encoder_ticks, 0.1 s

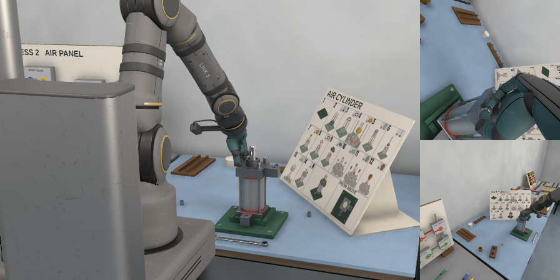R joints -9 13 -18 127 51 6 -66, 482 -56 951, 1 -17 -99, 100 10 -1, 0, tips 17 29 91, 15 46 93, 5 36 54. Torso joints 582. Base. Camera -850 -481 1414, 90 34 -27, 35 -94 -2
1946,2195,1839,3488,2633,2111,1295,0,17,29,91,15,46,93,5,36,54,582,0,0,2048

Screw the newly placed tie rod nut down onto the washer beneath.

1574,2258,1487,3491,2514,2109,1607,0,18,52,73,22,22,69,5,37,54,582,0,0,2048
